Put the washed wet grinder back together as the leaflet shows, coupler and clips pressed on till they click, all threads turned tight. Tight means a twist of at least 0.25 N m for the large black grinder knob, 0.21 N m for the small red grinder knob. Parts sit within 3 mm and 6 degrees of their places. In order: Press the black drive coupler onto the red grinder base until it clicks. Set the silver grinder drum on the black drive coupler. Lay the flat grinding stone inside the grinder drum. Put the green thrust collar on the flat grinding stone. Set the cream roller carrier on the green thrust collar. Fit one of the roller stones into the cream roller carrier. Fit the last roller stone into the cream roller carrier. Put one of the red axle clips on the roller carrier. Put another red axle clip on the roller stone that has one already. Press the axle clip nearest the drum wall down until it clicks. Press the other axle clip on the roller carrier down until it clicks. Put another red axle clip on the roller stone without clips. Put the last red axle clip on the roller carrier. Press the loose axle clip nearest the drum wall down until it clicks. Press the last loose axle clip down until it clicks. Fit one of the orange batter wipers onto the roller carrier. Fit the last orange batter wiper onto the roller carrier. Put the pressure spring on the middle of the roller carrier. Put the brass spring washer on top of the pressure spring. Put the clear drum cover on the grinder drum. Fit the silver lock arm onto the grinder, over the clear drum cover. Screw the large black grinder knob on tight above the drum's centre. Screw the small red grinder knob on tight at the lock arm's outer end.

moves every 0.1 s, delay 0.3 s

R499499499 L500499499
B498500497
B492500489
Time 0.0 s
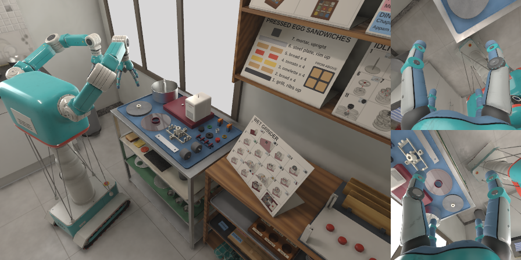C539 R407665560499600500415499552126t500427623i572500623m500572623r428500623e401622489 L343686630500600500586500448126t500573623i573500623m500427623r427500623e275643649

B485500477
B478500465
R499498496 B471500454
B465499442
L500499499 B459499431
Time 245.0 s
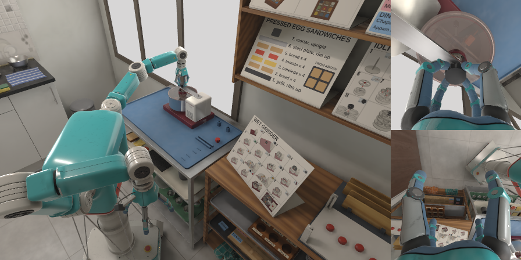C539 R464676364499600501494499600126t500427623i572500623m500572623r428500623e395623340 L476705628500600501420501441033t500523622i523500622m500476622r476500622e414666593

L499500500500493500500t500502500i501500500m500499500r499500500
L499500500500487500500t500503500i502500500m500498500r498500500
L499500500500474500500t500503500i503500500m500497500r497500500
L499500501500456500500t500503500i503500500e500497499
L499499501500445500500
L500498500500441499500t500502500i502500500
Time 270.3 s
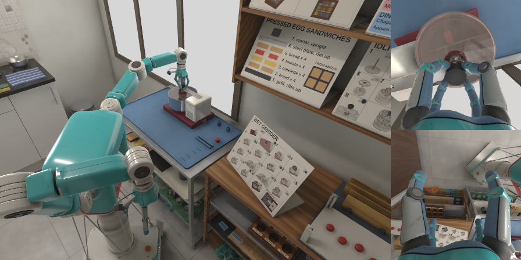C539 R464676364499600501494499600126t500427623i572500623m500572623r428500623e395623340 L476707628500600501415499553033t500523623i523500623m500476623r476500623e414664593

L499498499501558501500t500476486i470500481m500532480r531500480
L499498499500557501500t500474484i467500478m500536476r535500477
L499498499500558501500t500471482i464500474m500539473r538500473
L499498499500558500500t500470480i462500472m500540470r539500471
L499498499500558500500m500540471
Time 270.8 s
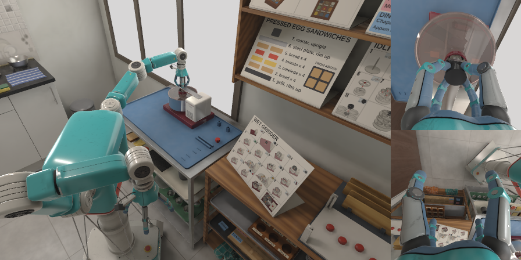C539 R464676364499600501494499600126t500427623i572500623m500572623r428500623e395623340 L476707629499600501506499600031t500522623i522500622m500477623r477500623e414665593

L499497499500557500500
L499497499501557501500e499497499
L499498499501558501500
L498497499500558500500
L498497499500558500500
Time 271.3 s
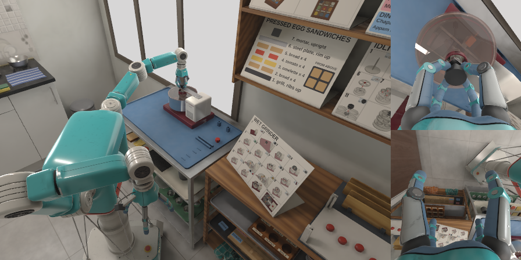C539 R464676364499600501494499600126t500427623i572500623m500572623r428500623e395623340 L476707629500600501590500543030t500521623i522500622m500478623r478500622e414665593

L498498499500558500500
L498497499500558501500
L498498500500558501500
L498498500501558500500
L498498500501554500500
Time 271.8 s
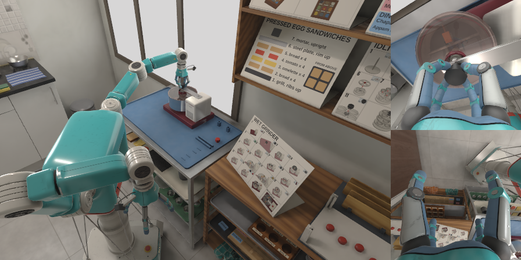C539 R464676364499600501494499600126t500427623i572500623m500572623r428500623e395623340 L476707628500600501587501451030t500521623i522500622m500477623r478500622e413665593

L499498500500535500500
hold
hold
hold
L499498500500518500500
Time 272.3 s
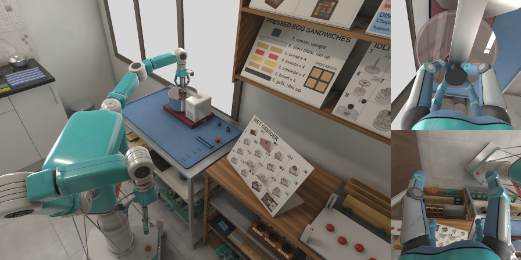C539 R464676364499600501494499600126t500427623i572500623m500572623r428500623e395623340 L476707628500600501513501401030t500521623i522500622m500477623r478500622e414666594

L499498500500535500500
L499498500501541500500
L499498500501539500500e499498500
L499498500500526500500
hold
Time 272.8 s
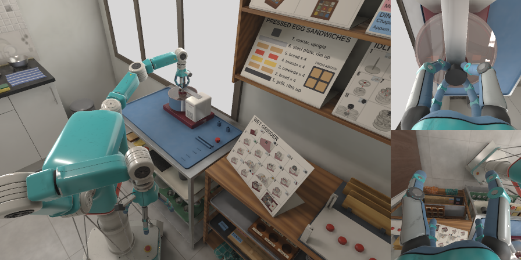C539 R464676364499600501494499600126t500427623i572500623m500572623r428500623e395623340 L476707628500600501487501401030t500521623i522500622m500477623r478500622e414666594

hold
hold
L499498499501514500500
L499498499501527500500
L499498500500532500500
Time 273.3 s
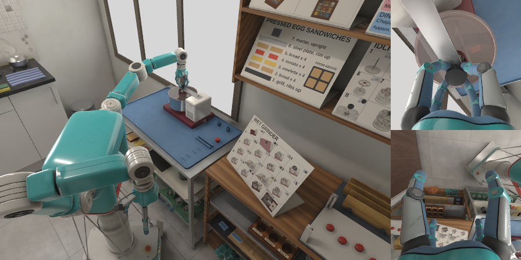C539 R464676364499600501494499600126t500427623i572500623m500572623r428500623e395623340 L476707628500600501453500412030t500521623i522500622m500477623r478500622e414666593

L499498500500531500500
L499498499500520500500
L499498499500509500500
hold
hold
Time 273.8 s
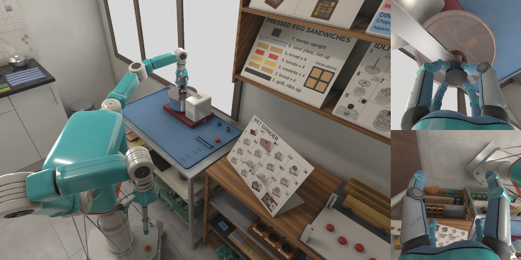C539 R464676364499600501494499600126t500427623i572500623m500572623r428500623e395623340 L476707628500600501423501436031t500521623i522500622m500477623r478500622e413666594

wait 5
Lt500484493i478500489m500523489r523500489
Lt500499500i499500500m500501500r501500500
Lt500501500i501500500m500499500r499500500
Lt500502500i502500500m500498500r498500500
Lt500503499i503500499m500498499r498500499
Lt500506499i506500499m500496499r495500499
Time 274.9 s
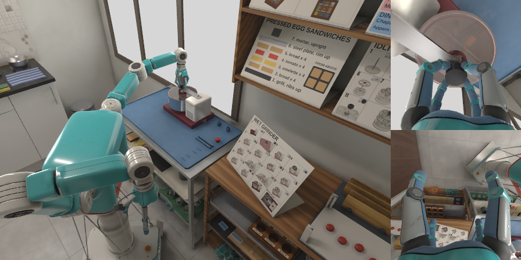C539 R464676364500600501494499600126t500427623i572500623m500572623r428500623e395623340 L476707628500600501419500441035t500523623i523500623m500475624r475500623e413666594

Lt500506500i505500501m500495500r495500500
Li504500501m500497500r497500500
hold
hold
hold
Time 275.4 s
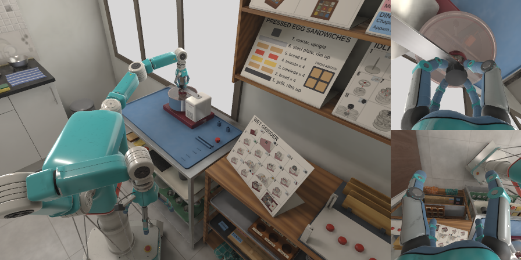C539 R464676364499600501494499600126t500427623i572500623m500572623r428500623e395623340 L476707628500600501418500443045t500529623i529500623m500470623r470500623e413666594

hold
L499492500500498500500
L499481500500495500500
L503476494500493500500
L509477485500491500500
L518484472500483500500
L526494457500470500500
L531502448500461500500e514497493
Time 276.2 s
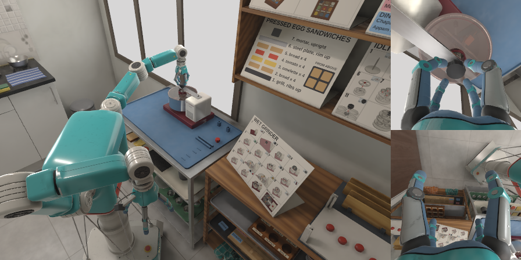C539 R464676364500600501494499600126t500427623i572500623m500572623r428500623e395623340 L477700626500600501423500436047t500530623i530500623m500470623r470500623e416664592

L533505446500457499500
L533507446499456499500
L533508446499457499500
L533509447499457500500
L533510446499456500500
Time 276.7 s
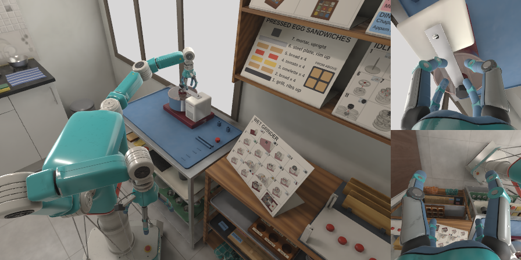C539 R464676364499600501494499600126t500427623i572500623m500572623r428500623e395624340 L490699605500600502467501406047t500530623i530500623m500470623r470500623e422663589

L533512447500456499500
L533514448500457499500
L532518450499456499500
L532522451499456499500
L531528454500456500500
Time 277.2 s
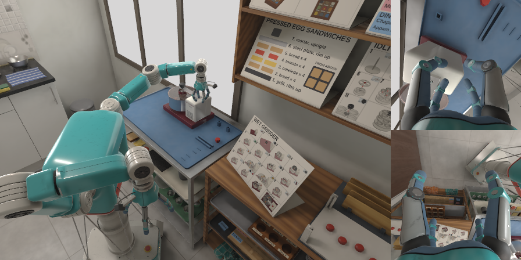C539 R464676364500600501494499600126t500427623i572500623m500572623r428500623e395624340 L509705576500600501545501411047t500530623i530500623m500470623r470500623e438664579

L529534457500458500500
L525542463500463499500
L521549471500470499500
L514549481500479499500
L507543490500489499500
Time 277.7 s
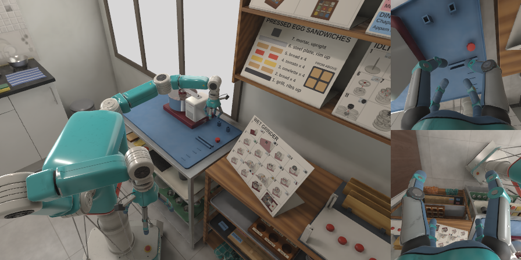C539 R464676364500600501494499600126t500427623i572500623m500572623r428500623e395624340 L528721548500600501597500477047t500530623i530500623m500470623r470500623e458673558

L502528497500495499500
L500512499
hold
hold
hold
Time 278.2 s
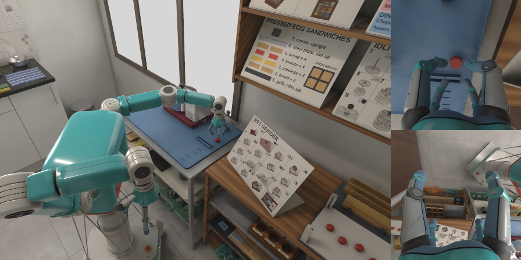C539 R464676364499600501494499600126t500427623i572500623m500572623r428500623e395624340 L533743541500600501600500504047t500530623i530500623m500470623r470500623e462684552

hold
hold
L500498501
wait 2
L499498500
hold
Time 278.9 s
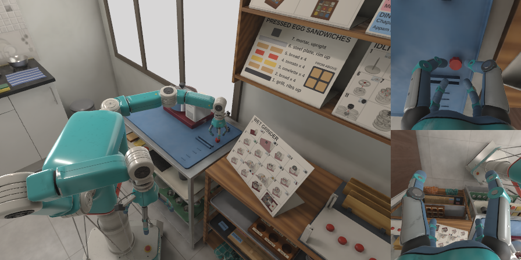C539 R464676364499600501494499600126t500427623i572500623m500572623r428500623e395624340 L534743542501600501600499504047t500530623i530500623m500470623r470500623e462684552

L499500500t500499500i498500500m500501500r501500500
L499506500499495500500i500500501r500500501
L499513500499491501500i501500500
L499516500499493501500i501500500
L499517500t500501500
L499514500
L499509500m500499500r500500499
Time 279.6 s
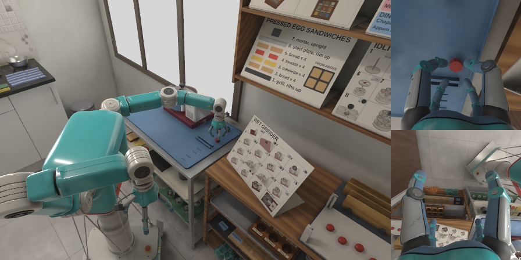C539 R464676364499600501494499600126t500427623i572500623m500572623r428500623e395624340 L533747542500600500599500512045t500529623i530500623m500471623r470500624e462686551

hold
hold
hold
Lt500495500i495500500m500505500r504500500
hold
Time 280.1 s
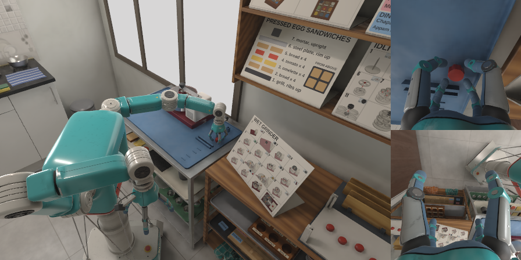C539 R464676364499600501494499600126t500427623i572500623m500572623r428500623e395624340 L533753541500600500599500513047t500530623i530500623m500470623r470500623e462689551

Lt500495500i494500500r504500500
Lt500495500i494500500m500505500r504500500
Lt500495500i494500500m500505500r504500500
Lt500495500i494500500m500505500r504500500
Lt500495500i494500500m500505500r504500500
Lt500495500i494500499m500505500r504500500
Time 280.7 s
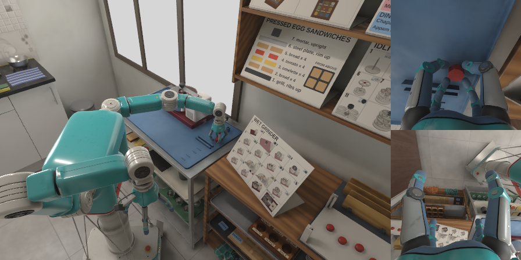C539 R464676364499600501494499600126t500427623i572500623m500572623r428500623e395624340 L533753541500600500599500513034t500523623i523500623m500476623r475500623e462689551

Lt500501500i499500499m500500499r504500500
Lt500497499i494500498m500505498r504500499
Lt500490495i485500493m500514493r512500494
Lt500486493i480500490m500519491r517500491
L499494500500498500500
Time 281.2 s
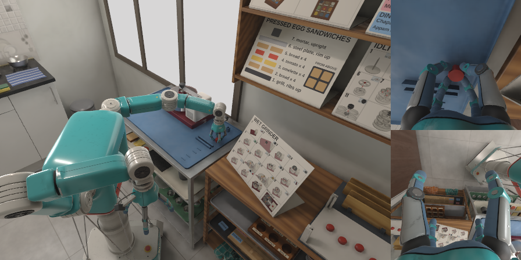C539 R464676364499600501494499600126t500427623i572500623m500572623r428500623e395624340 L533753541500600500599500513027t500519624i519500624m500479624r479500623e462689551

L499484501500493500500t500488494m500517492
L498470503500481500500r515500493
L495458506500468500500e495473510
L490450511500458500500
L485448518500452500500t500487494i481500490m500518491r517500492
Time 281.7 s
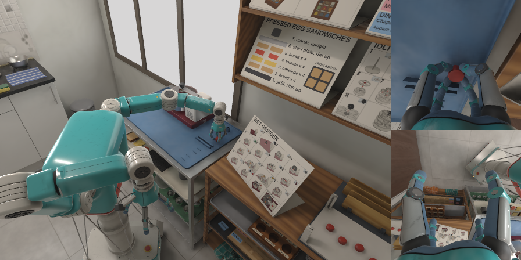C539 R464676364499600501494499600126t500427623i572500623m500572623r428500623e395624340 L533749542500600500598500521023t500518623i517500623m500481622r480500622e462685552

L481450525500450500500t500486493i479500488m500520490r519500490
L479452529499451501500t500484492i476500486m500523488r521500489
L477456533499451501500t500484491m500524487r522500488
L477460538500451500500
L477464542500450500500i476500486
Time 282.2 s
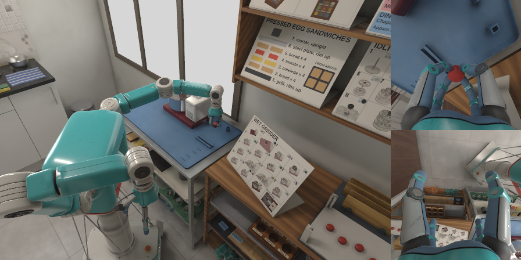C539 R464676364499600501494499600126t500427623i572500623m500572623r428500623e395623340 L527723551501600500551500586023t500518623i517500623m500481622r480500622e454669564

L479469545499450501500
L481473548499451501500
L483477551500451500500
L484482552500451500500t500486493i479500488m500520490r519500490
L484487550500452501500t500489495i483500491m500516493r515500493
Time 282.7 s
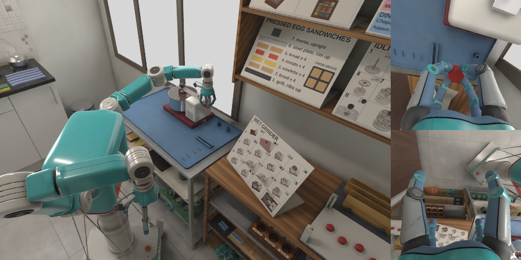C539 R464676364499600501494499600126t500427623i572500623m500572623r428500623e395623340 L516705570500600500471500596023t500517623i517500623m500481622r480500622e444662573

L488494541500457500500
L492503527500466500500m500517492
L495506515500478500500
hold
hold
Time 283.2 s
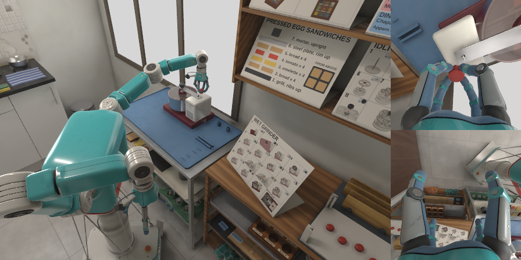C539 R464676364499600501494499600126t500427623i572500623m500572623r428500623e395623340 L507698598501600500405501532023t500518623i517500623m500481623r480500622e439660577

hold
hold
L495500496
L491501492501500499500
L491503493
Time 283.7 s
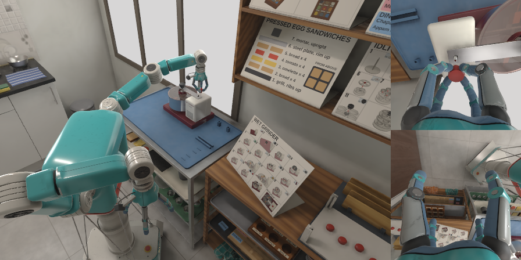C539 R464676364499600501494499600126t500427623i572500623m500572623r428500623e395623340 L506700600500600500402500520023t500518623i517500623m500481623r480500622e439661577

L494504496
L497505498
L499505500499499500500
L499503500
L499500500500500500500
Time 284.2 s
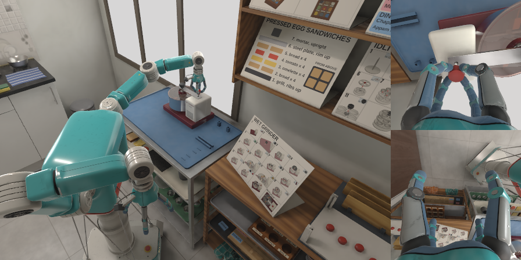C539 R464676364499600501494499600126t500427623i572500623m500572623r428500623e395623340 L503701597501600501402501520023t500518623i517500623m500481623r480500622e433660582

hold
hold
L499500500
L499502500
L499503500
L500503500500504500500
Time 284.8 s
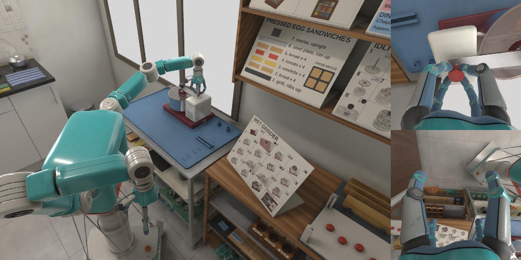C539 R464676364499600501494499600126t500427623i572500623m500572623r428500623e395623340 L503703597501600500402501519023t500518623i517500623m500481623r480500622e433661582

L500501500500525500500
L499500500501547500500t500487494i481500490m500518491r517500492
L499500500501558500500t500488494i483500491m500517492r516500492
L499500500501559500500t500487494i482500491m500518492r517500492
L500500499501560500500t500486493i479500489m500520490r519500490
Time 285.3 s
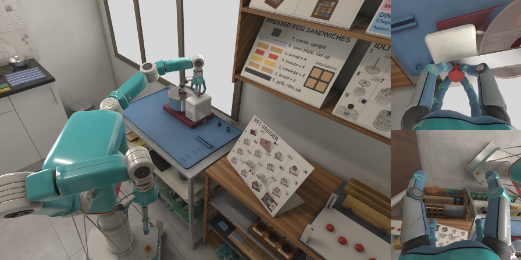C539 R464676364500600501494499600126t500427623i572500623m500572623r428500623e395623340 L503705597501600500410501543023t500518623i517500623m500481623r480500622e433662583

L500500499501560500500t500484492i477500487m500522488r522500489e500499499
L500500499501560500500t500483491i476500486m500523487r523500488
L500500499501560500500
L500500498501560500500
L500500498501560499500
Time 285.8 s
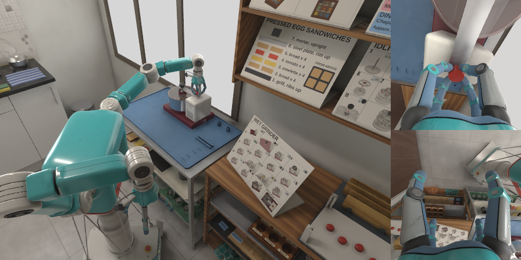C539 R464676364499600501494499600126t500427623i572500623m500572623r428500623e395623340 L503705598501600500486500599023t500518623i517500623m500481623r480500622e433662583

L499500498501560500500
L499500498501560500500
L499500498501561500500
L499500498501561500500
L499500498501560500500
